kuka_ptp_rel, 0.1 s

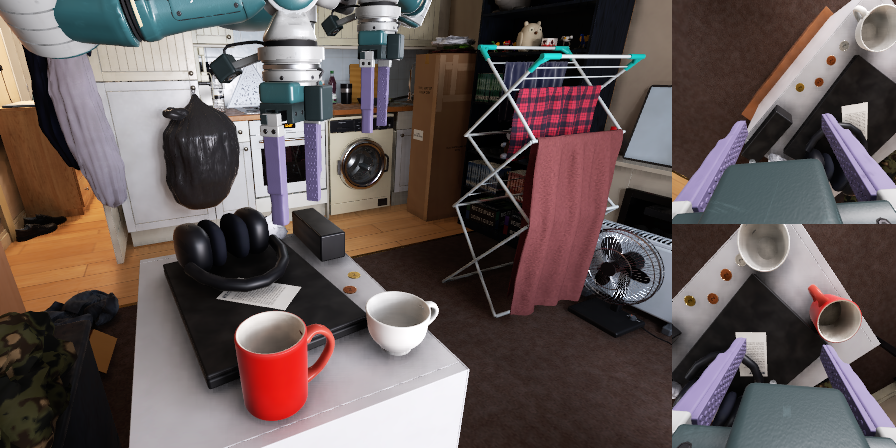R joints -6 53 -12 128 49 -99 36, 219 -271 1064, 0 0 -100, 0 -100 0, 80. L joints 67 8 -85 107 69 -98 97, 241 -15 1129, 0 0 -100, 0 -100 0, 80. Torso joints 806. Camera 425 -673 1214, -34 86 -37, 93 36 -1

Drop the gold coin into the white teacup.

R: PTP_REL {A1 2.19, A2 -2.60, A3 -3.47, A4 0.38, A5 -2.47, A6 -1.49, A7 1.79}
R: GRIP(40.0)
L: PTP_REL {A1 -0.09, A2 2.48, A3 0.19, A4 2.43, A5 0.16, A6 -0.16, A7 -0.09}
